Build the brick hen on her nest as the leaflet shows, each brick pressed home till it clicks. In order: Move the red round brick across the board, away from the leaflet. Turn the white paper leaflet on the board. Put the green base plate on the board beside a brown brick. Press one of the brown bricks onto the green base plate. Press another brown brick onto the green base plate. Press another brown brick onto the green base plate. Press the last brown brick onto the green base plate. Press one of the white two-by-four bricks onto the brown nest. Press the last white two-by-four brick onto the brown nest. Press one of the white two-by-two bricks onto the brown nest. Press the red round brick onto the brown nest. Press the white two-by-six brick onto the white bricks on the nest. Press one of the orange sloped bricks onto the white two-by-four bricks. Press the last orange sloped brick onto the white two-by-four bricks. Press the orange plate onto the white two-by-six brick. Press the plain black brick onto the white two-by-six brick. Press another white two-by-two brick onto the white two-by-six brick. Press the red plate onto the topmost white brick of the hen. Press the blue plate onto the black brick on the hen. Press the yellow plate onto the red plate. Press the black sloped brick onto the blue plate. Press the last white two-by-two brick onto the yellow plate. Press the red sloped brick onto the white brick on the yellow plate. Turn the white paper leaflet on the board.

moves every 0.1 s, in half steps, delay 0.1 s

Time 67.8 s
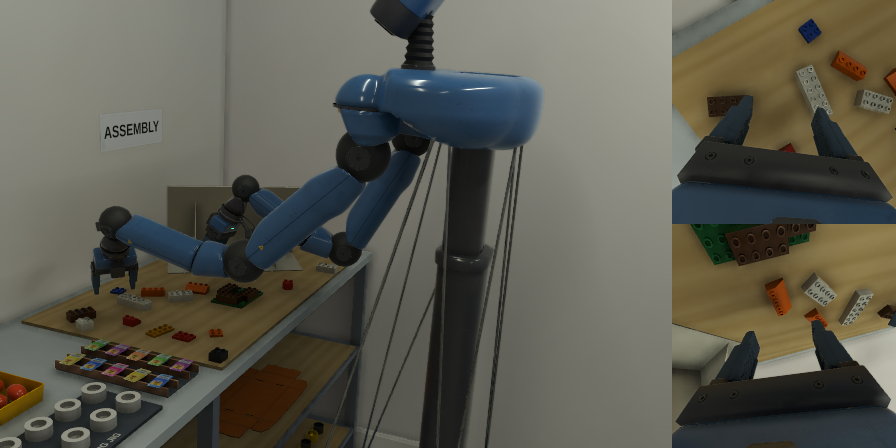C514 R415642702453588503468486406069e512628697 L361650651478587545586496550077e449608608

L434514474497474505500
L457516482498484504500
L479512492500492503500
L493508498
hold
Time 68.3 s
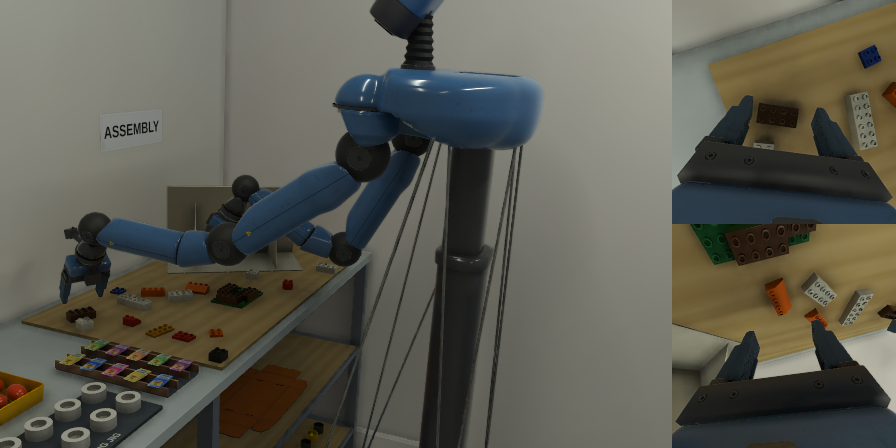C514 R415642702453588503468486406069e512628697 L347653645469587539577499564077e444602608

hold
hold
hold
L500516497
L499532493
L500536494
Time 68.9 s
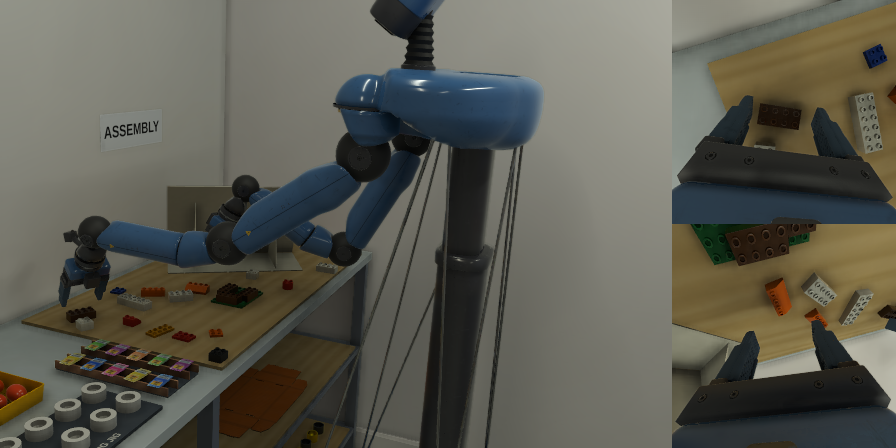C514 R415642702453588503468486406069e512628697 L347657645469587538577500564077e444602608

L500532497
L500526500
L500518500
hold
hold
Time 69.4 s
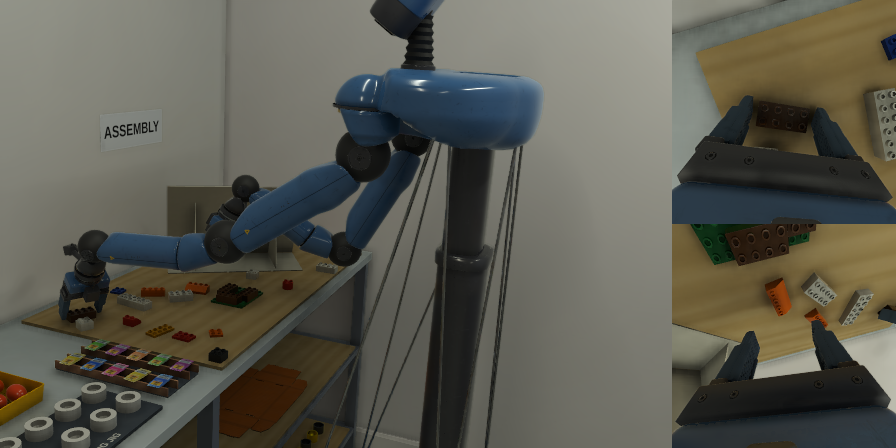C514 R415642702453588503468486406069e512628697 L347663645468587539577500564077e443601608

L500500500500500500460
L500500500500500500460
L500498500500500500460
hold
L501500499500500500460
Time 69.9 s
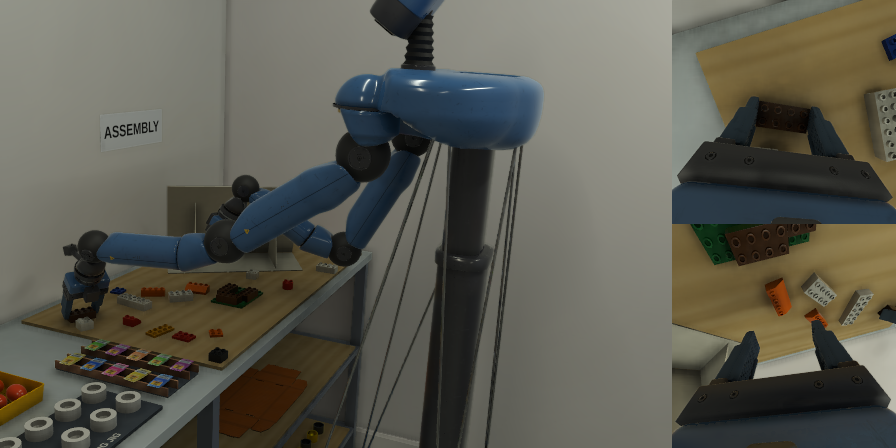C514 R415642702453588503468486406069e512628697 L347663645468587539577500564063e443601608

L501500499500500500490
L500500500500500500490
L500500500500500500490
hold
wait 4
R500494500 L501496501
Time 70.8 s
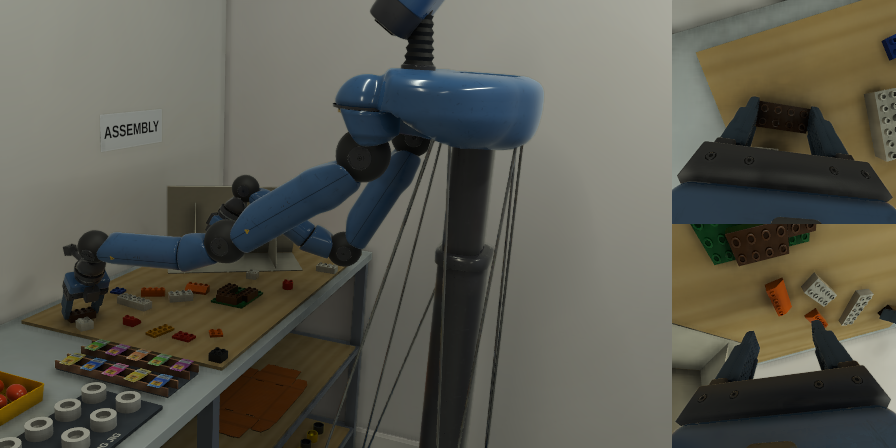C514 R415642702453588503468486406069e512628697 L347663645468587539577500564063e443601607

R500482500e500482500 L501482501e503486500
R500466500e501466501 L500464500e503468500
R501454499e500458500 L500452500e501460499
R503450500e497458500 L501450499e503464500
R500456500e499460501 L501456499e503464500
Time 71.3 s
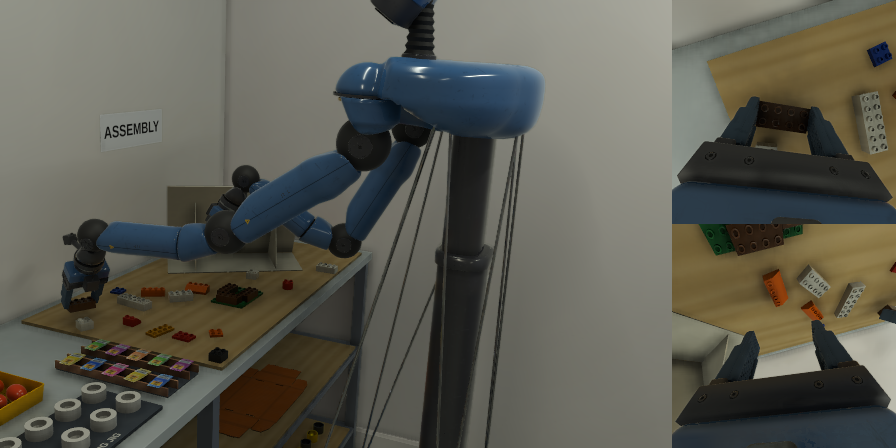C514 R415632702453588503468486406069e512620697 L347654645468587539577500564063e444593607

R500464500e503462500 L500466500500500500500e500462500
R500478500e507466499 L500478500e499460501
R500492500 L500490500
hold
hold
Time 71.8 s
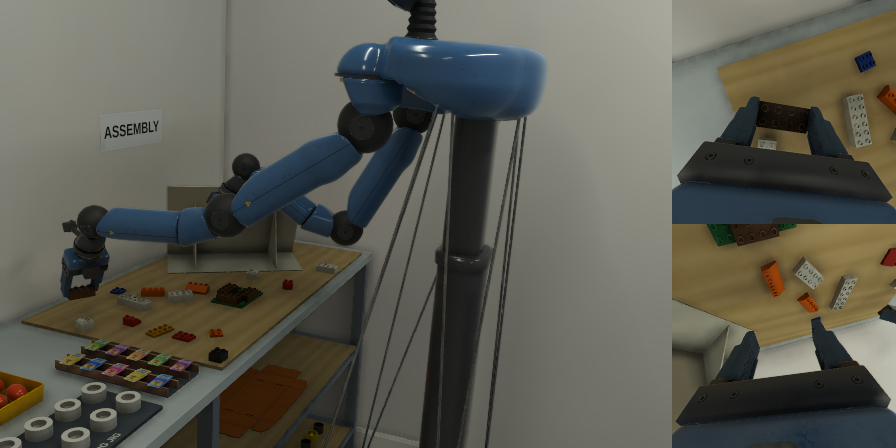C514 R415627702453588503468486406069e512613697 L347649645468587539577500564063e444586607

hold
hold
R514502509499498499476 L514498509500504500500
R530506519499498496500 L530498519497508500500
R553514536500500492500 L553498533496516498500
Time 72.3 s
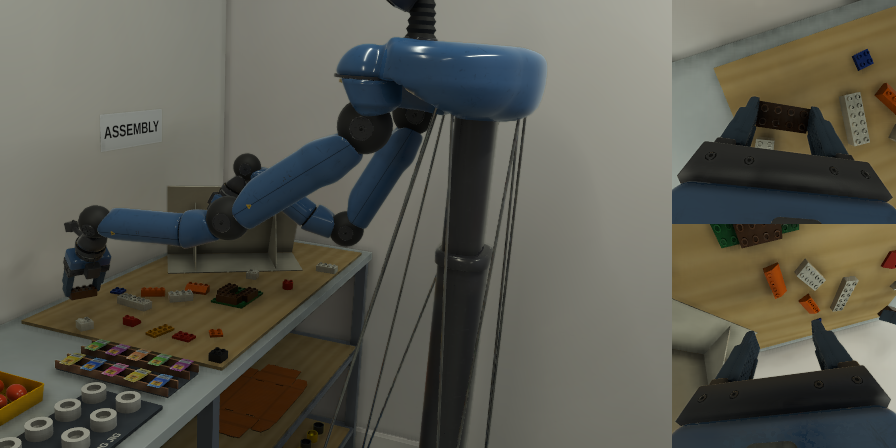C514 R419628705455590502468486406054e514614698 L351649647470587539580500560063e446589608

R572520551501500489500 L573496545496522498500
R583522557499500487500 L584496551496526498500
R587524559499500487500 L589498555496526498500
R586524560501500486500 L589498555497528497500
R585524559501500486500 L589498555497528497500
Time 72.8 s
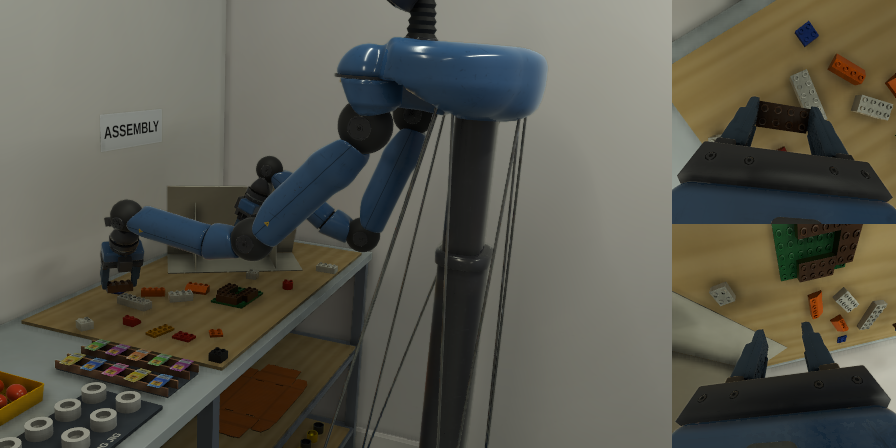C514 R440634720465594502467490406045e527619702 L373648661480589541591501541063e460602612

R585524559501500486500 L587498556497528497500
R586526560501498486500 L589500555497528497500
R586526560499498487500 L589500555500528497500
R586526560499500487500 L589500555501528499500
R587528559502500487500 L589498555501528499500
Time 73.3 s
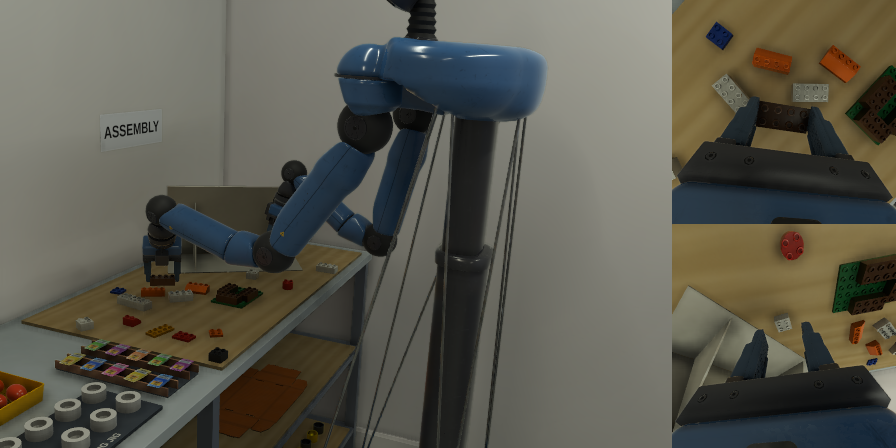C514 R463641736477597501467493406045e539621702 L397648676493590543599500516063e472609616

R585528559502500487500 L586500554501528499500
R585528559501500489500 L589502555501528499500
R585530559502500490500 L589502555503526497500
R583530560503500492500 L588502553503526497500
R582530558502500490500 L586504554504528499500
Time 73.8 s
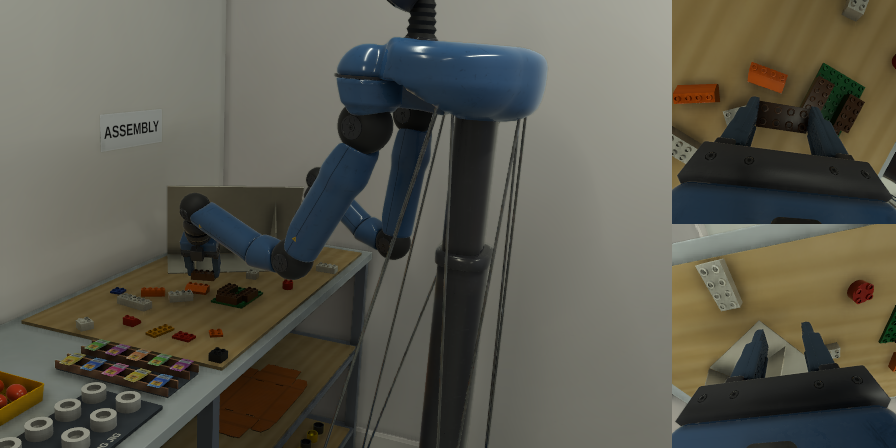C514 R487649753486599502467497406045e548622700 L422648691505589545599499489063e482612619

R572528551502500490500 L586506554504528499500
R559524542502500493500 L584510551504526499500
R539516529502500496500 L571516544506522500500
R523508517 L558518534504516499500
R509504508 L537518521504510499500
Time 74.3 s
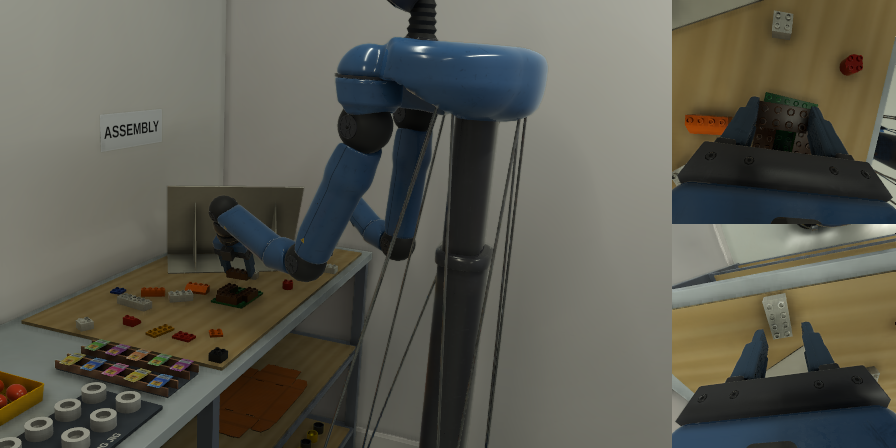C514 R501655763491600502467499406045e550622699 L444652705516587546594500467063e488614621

R501500501501500499500 L518516511503506500500
L505510503
L500502500
R500500500
hold
L500500500
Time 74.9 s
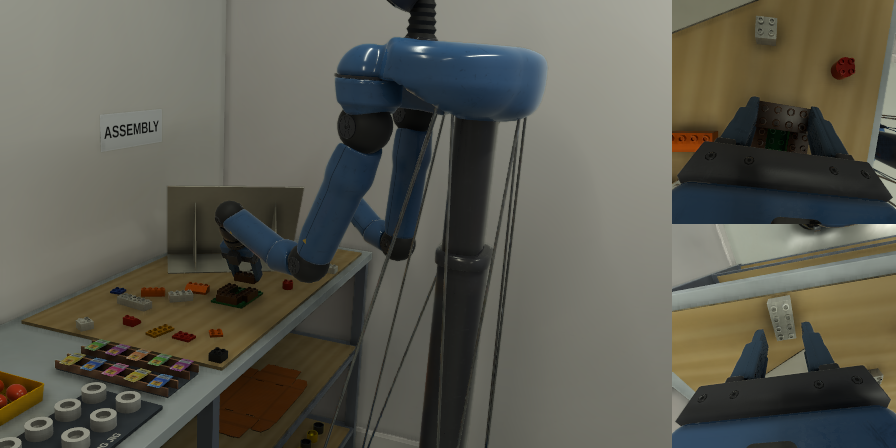C514 R501655763491600503467500406045e550622699 L445654706517587547594500465063e489614621

L499508499500502500500
L500518497
L500520497500502500500
L500520497
L499516499
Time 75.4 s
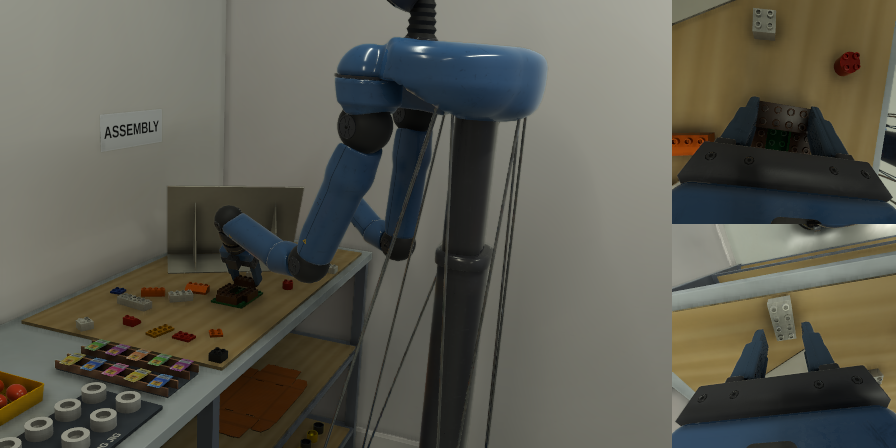C514 R501655763491600503467500406045e550622699 L445659706518587546593500464063e489615621

L499512499
L499506499
L500504497
L501504499
L501506499
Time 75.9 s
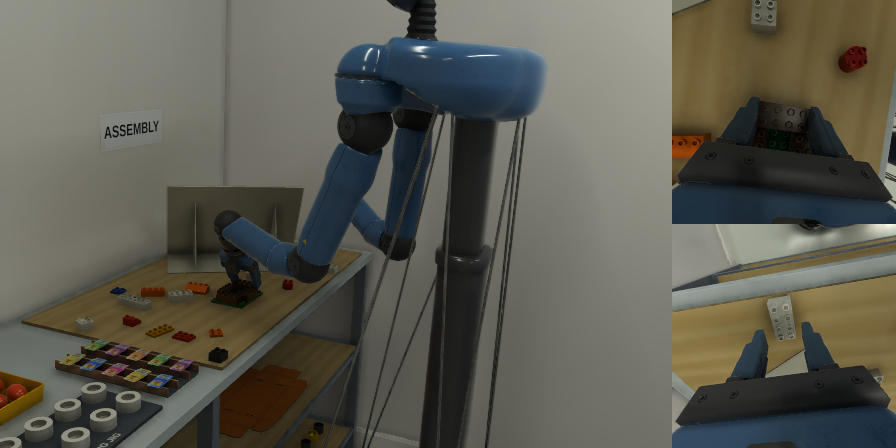C514 R501655763491600503467500406045e550622699 L445661705518587546593500464063e490615621

L501512499499500499500
L500520497496500498500
L502528496
L500534494494500500500
L500534494
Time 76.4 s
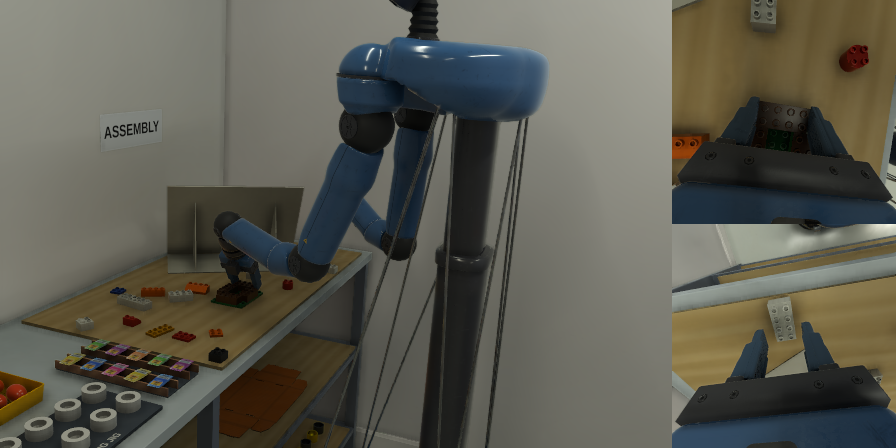C514 R502655763491600503467500406045e550622699 L445662705518587546593500464063e489614621

hold
hold
R497516503499500499500 L500514497497500500500
R497530503 L500502500500500500510
R499536501 L500500500500500500507
R501532499
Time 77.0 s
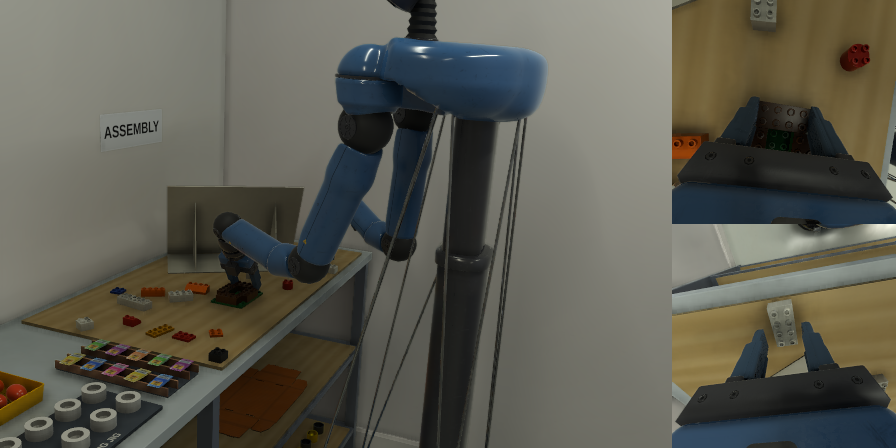C514 R501661763492600502467499405045e550623698 L444662705518587546593500464073e489615621

R503524500
R503518500
L501498501
hold
hold
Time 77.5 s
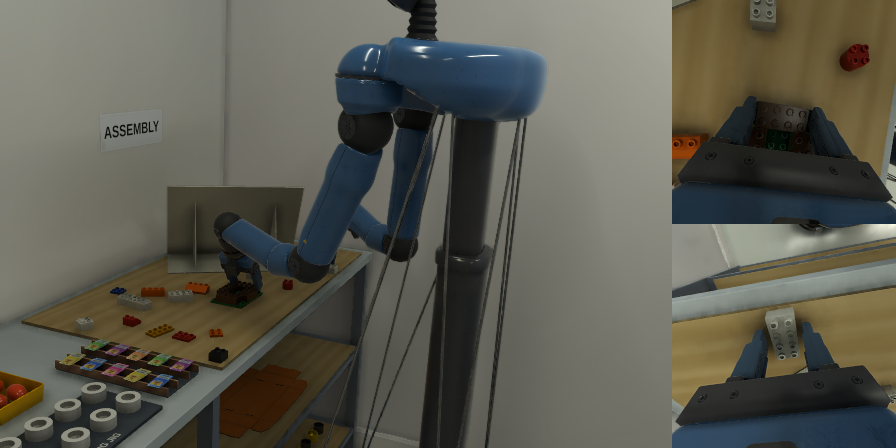C514 R502665763492600502467500406045e551622697 L445662705518587546593500464070e489615621

R499500499501500499460
R500500500501500499460
R500500500500500500460
hold
hold
